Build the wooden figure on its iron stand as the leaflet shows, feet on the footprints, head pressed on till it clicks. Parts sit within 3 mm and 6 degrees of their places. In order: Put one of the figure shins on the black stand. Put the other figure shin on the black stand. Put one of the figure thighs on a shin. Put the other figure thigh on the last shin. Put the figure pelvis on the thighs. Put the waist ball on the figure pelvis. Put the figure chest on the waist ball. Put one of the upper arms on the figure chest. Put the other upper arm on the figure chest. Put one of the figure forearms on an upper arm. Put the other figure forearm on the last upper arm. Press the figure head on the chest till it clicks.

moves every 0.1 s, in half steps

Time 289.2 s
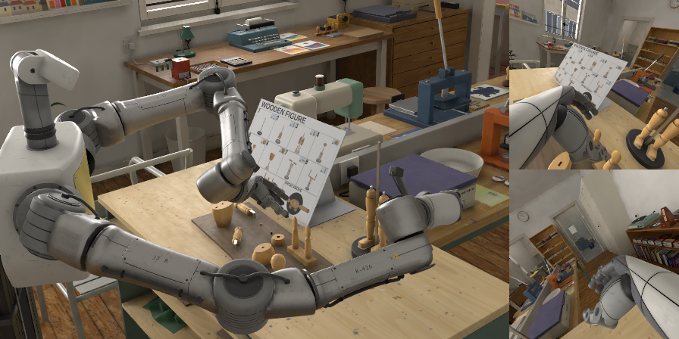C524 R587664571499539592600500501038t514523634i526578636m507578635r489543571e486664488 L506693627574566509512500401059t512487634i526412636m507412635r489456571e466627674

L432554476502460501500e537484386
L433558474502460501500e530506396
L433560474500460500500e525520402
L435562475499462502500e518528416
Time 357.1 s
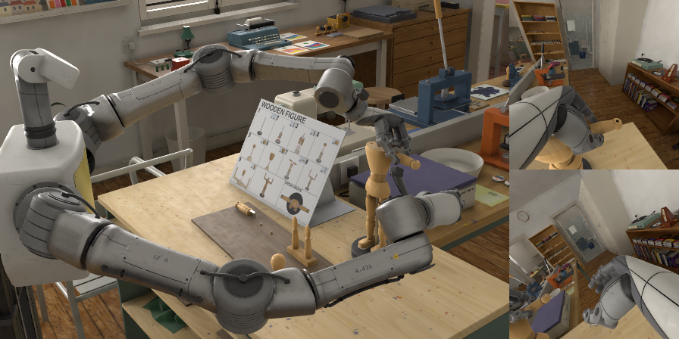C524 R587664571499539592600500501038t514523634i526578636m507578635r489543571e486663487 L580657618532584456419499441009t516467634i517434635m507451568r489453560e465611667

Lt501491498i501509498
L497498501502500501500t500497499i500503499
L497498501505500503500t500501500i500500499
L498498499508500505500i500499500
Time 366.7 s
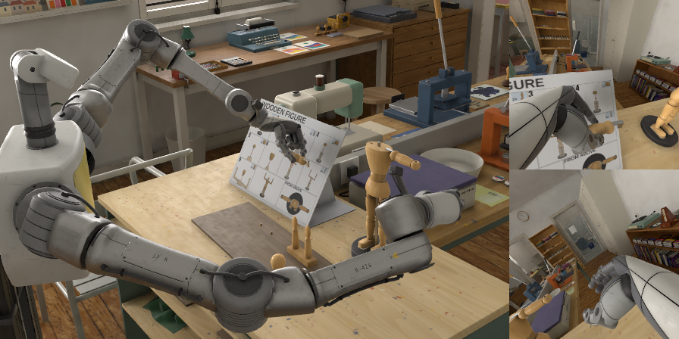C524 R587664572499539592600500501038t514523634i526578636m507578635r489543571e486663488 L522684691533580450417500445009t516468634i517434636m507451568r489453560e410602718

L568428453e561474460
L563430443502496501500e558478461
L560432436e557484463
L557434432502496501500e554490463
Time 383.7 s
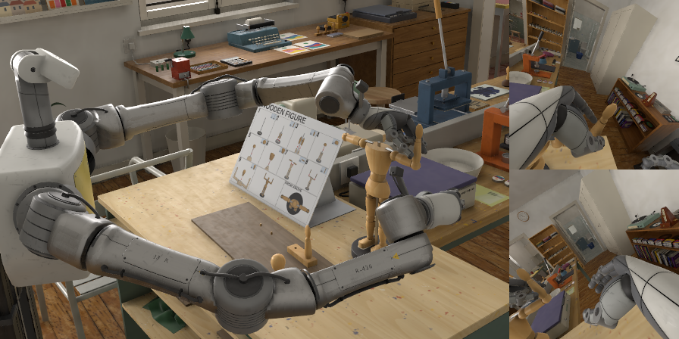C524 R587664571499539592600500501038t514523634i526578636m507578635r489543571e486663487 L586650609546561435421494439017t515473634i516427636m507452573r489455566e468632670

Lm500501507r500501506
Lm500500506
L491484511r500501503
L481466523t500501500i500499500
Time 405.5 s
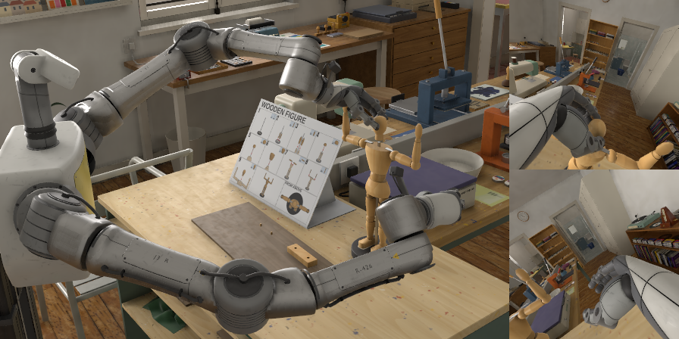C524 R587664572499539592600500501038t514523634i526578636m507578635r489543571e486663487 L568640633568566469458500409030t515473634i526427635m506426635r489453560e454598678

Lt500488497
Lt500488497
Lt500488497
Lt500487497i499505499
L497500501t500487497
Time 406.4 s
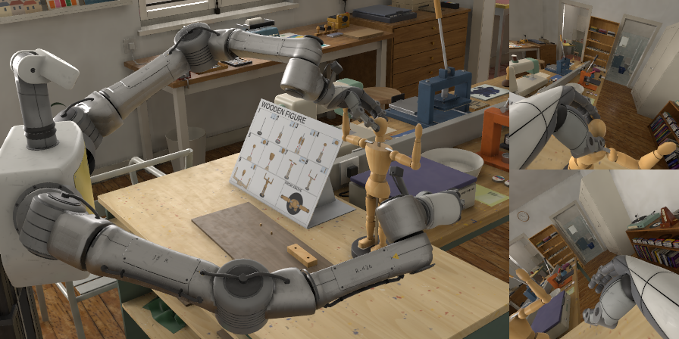C524 R587664572499539592600500501038t514523634i526578636m507578635r489543571e486663487 L568641633567567468459498409031t515473634i526427635m507426635r489453560e454599678

L496504500t500487497
L496504500t500487497
L497504501t500487497
L497504501t500487497
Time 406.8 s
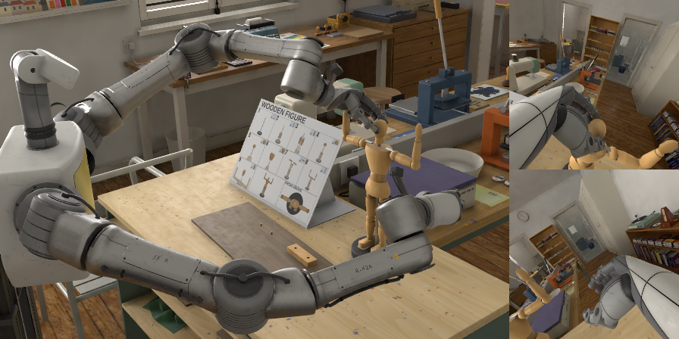C524 R587664571499539592600500501038t514523634i526578636m507578635r489543571e486663487 L568642633567567468459497409031t515473634i526427635m507426635r489453560e454599678

Lt500488497
Lt500488497
Lt500486497i499507499
Lt500484496m499508497
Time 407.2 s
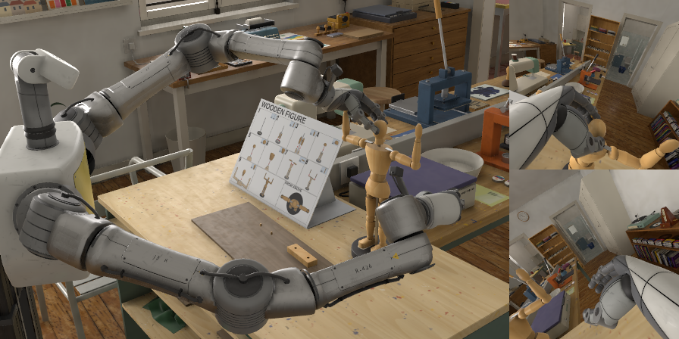C524 R587664571499539592600500501038t514523634i526578636m507578635r489543571e486663487 L568642633567567468459497409030t515473634i526427635m507426635r489453560e455600678

L497502501t501475493i498512497m499512496
L497504501t502470490i498514496m499514495
L497506501t502469489i498516495m500515494
L497508501t502470489m500516494
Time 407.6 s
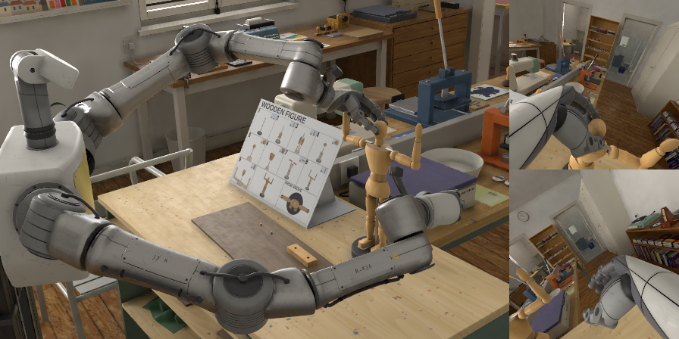C524 R587664571499539592600500501038t514523634i526578636m507578635r489543571e486663487 L568643633567567468459498409029t515472634i526427635m507426635r489453560e455600679

L497510501t502470489
L498510503t502470490
L499512502t502470490
L499514502t502470490
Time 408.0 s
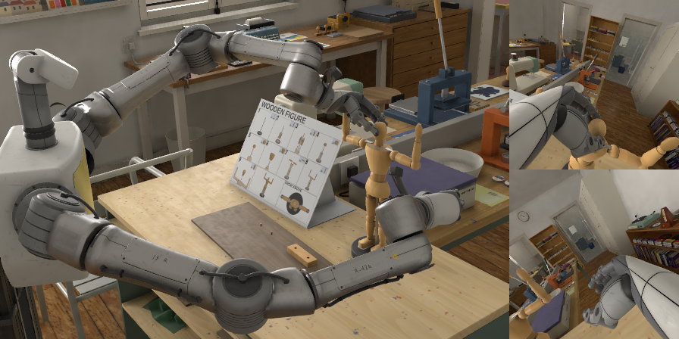C524 R587663571499539592600500501038t514523634i526578636m507578635r489543571e486664488 L567644633567567468458498409029t515472634i526427635m508426635r489453560e455600679

L499516502t502470490
L499514502t502470490
L499510502t502470490
Lt502470490
Lt502470490
Lt502470490
Lt502470490
L499508502t502470490
L499504502t502470490
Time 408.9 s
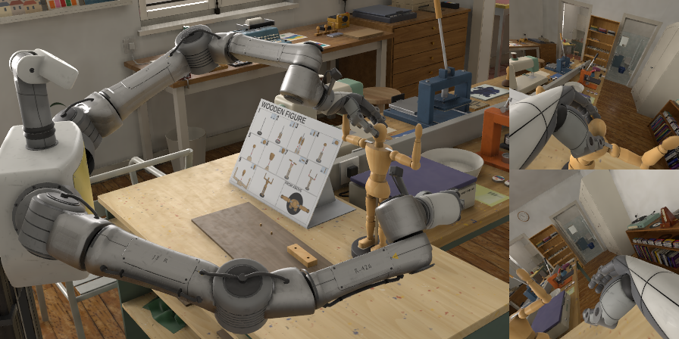C524 R587664571499539592600500501038t514523634i526578636m507578635r489543571e486664488 L567645633567567468459498409029t515472634i526427635m508426635r489453560e455601679

L499500502t502470490
L499498502t502470490
L499496502t502470490
Lt503469490m499515495
Lt503469490
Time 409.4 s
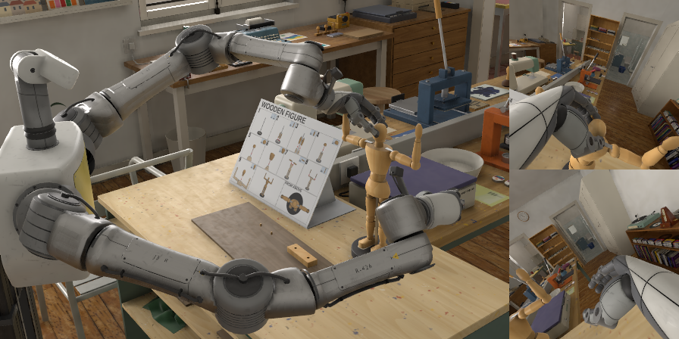C524 R587664572499539592600500501038t514523634i526578636m507578635r489543571e486664487 L568644633566568468459497409029t515472634i526428635m507427635r489453560e455600679

Lt503469490
Lt503469489
Lt503469489
L497500501t503469489
Lt501484496i499508498m499508498
Lt500501500i500501500m500501500
Li500499500m500499500
hold
Lt500499500i500499500m500499500
L497500501t500501500i500499500m500499500
Lt499504500i500495500m500495500
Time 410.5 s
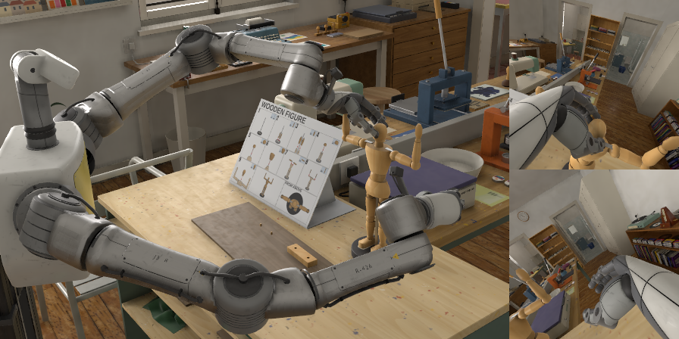C524 R587664571499539592600500501038t514523634i526578636m507578635r489543571e486663487 L568645633566567468459497409035t514475634i527425635m507424636r489453560e455600679

Lt499508500i499490500m500491500r500502505
Lt499506500i499493500m500494500
Lt500503500i499497500m500498500r500501506
Lr500501506
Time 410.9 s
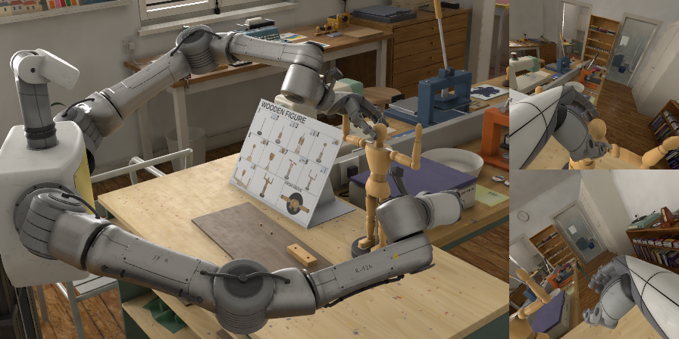C524 R587664571499539592600500501038t514523634i526578636m507578635r489543571e486663487 L568645633566567468459497409048t513482634i525417635m507417636r489455566e455600679

Lt500499500r500501505
L491490504
L480476509r500501502
L467456519
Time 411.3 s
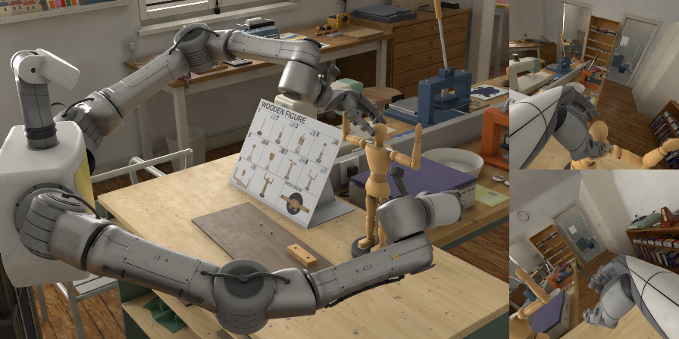C524 R587664571499539592600500501038t514523634i526578636m507578635r489543571e486663487 L565642634567567468459497409047t513481634i525418635m507418636r489457571e454599680

L452440531
L445434546
L445436557
L446444570
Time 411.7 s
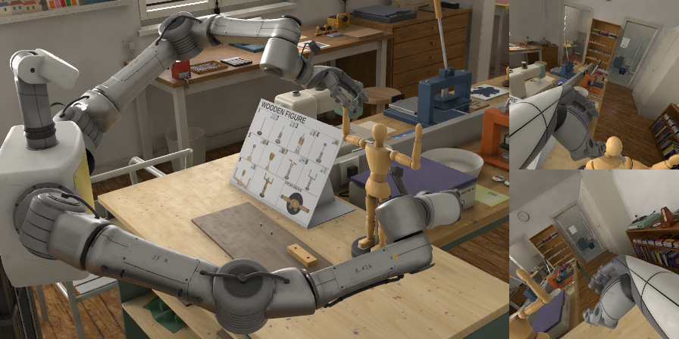C524 R587664571499539592600500501038t514523634i526578636m507578635r489543571e486663487 L555629644567567468459498409047t513481634i525418635m507418636r489457571e443593689

L446452577e440486554
L445466583e437492555
L444482585
L445498586
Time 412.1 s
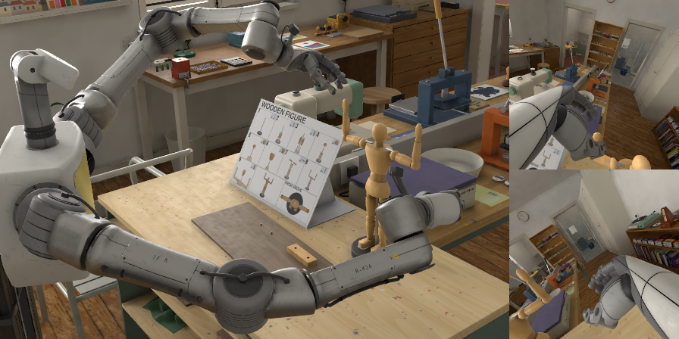C524 R587664572499539592600500501038t514523634i526578636m507578635r489543571e486664487 L543623661567567468459498409047t513481634i525418635m507418636r489457571e429592702

L447512583
L453518570
L464518553
L477512533
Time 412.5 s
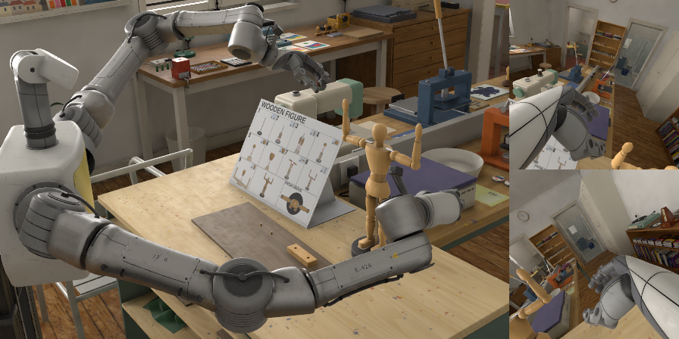C524 R587664572499539592600500501038t514523634i526578636m507578635r489543571e486664488 L535627675567567468459497409047t513481634i525418635m507418636r489457571e416596712

hold
L496498500
L498498496
hold
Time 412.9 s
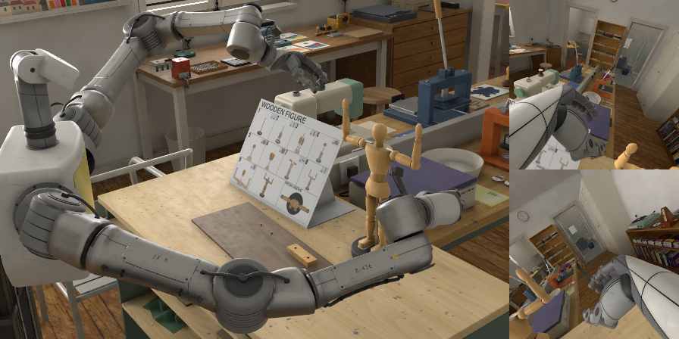C524 R587664572499539592600500501038t514523634i526578636m507578635r489543571e486664488 L534627676566567468459497409047t513481634i525418635m507418636r489457571e415596713

hold
hold
L497498498
hold
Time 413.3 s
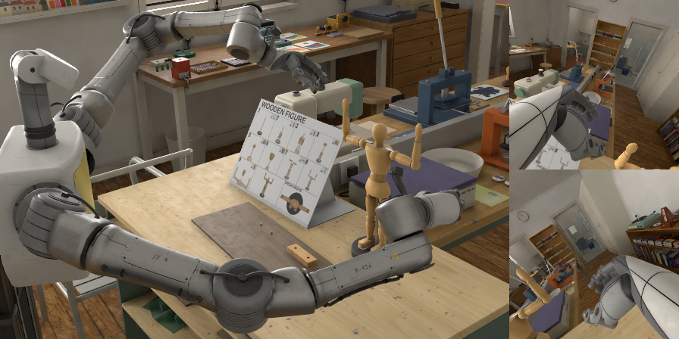C524 R587664572499539592600500501038t514523634i526578636m507578635r489543571e486663488 L534627676566567468459497409047t513481634i525418635m507418636r489457571e415596713

hold
hold
